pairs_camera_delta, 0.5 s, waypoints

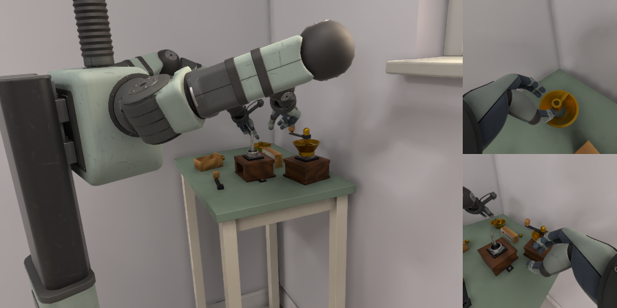R 129 -81 1043, -33 61 72, 81 -21 54, 25, tips 13 21 104, 20 58 105, 5 58 105, -8 34 55. L 94 -74 1459, 54 77 35, 23 26 -94, 37, tips 13 -15 104, 20 -64 105, 5 -64 105, -8 -33 56. Base. Camera 429, -7 -96 -28

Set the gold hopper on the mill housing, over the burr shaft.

R: position x=+1 y=+1 z=+0 grip=-1 thumb thumb_x=+0 thumb_y=+0 thumb_z=+0 index index_x=+0 index_y=+0 index_z=+0 middle middle_x=+0 middle_y=+0 middle_z=+0 ring ring_x=+0 ring_y=-1 ring_z=+0 | L: position x=+23 y=+31 z=+10 rotation rx=+0.1 ry=-0.4 rz=-0.5 grip=-4 thumb thumb_x=+0 thumb_y=-2 thumb_z=+0 index index_x=+0 index_y=+3 index_z=+0 middle middle_x=+0 middle_y=+2 middle_z=+0 ring ring_x=+0 ring_y=+0 ring_z=+0 | base forward=+0 left=+0 turn_left=+0.0
